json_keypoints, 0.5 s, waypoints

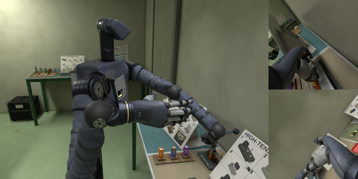R 424 -316 510, 32 95 -4, 95 -32 -2, 96, tips 15 -12 123, 21 106 124, 4 106 125, -13 107 122, -28 104 102. L 618 173 46, 7 9 -99, 30 -95 -7, 20, tips 17 -21 107, 17 -68 108, 6 -44 74, -10 -40 65, -21 -39 59. Base. Camera 489 -832 711, -32 89 -32, 94 33 0
{"right": {"points": [385.2, -429.2, 514.2, 368.8, -297.0, 510.7, 478.6, -334.3, 508.9], "thumb": [14.9, -12.0, 123.1], "index": [21.1, 105.6, 124.2], "middle": [3.9, 106.3, 125.3], "ring": [-12.5, 106.7, 121.6], "little": [-28.1, 104.4, 102.2]}, "left": {"points": [609.9, 161.7, 164.8, 624.5, 153.7, 44.2, 612.4, 191.9, 46.9], "thumb": [16.6, -20.7, 106.6], "index": [17.3, -68.2, 107.7], "middle": [6.4, -43.6, 74.0], "ring": [-9.8, -40.3, 65.4], "little": [-21.3, -38.7, 58.6]}, "base": [0.0, 0.0, 0.000]}

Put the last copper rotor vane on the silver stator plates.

{"right": {"points": [384.7, -429.0, 514.6, 368.4, -296.8, 510.9, 478.2, -334.1, 509.2]}, "left": {"points": [598.2, 180.4, 324.8, 602.6, 128.7, 215.1, 608.2, 162.5, 205.2], "thumb": [16.3, -24.9, 106.7], "index": [17.1, -68.6, 108.3], "middle": [6.4, -43.5, 73.5], "ring": [-9.8, -40.4, 65.5], "little": [-21.1, -38.8, 58.7]}}
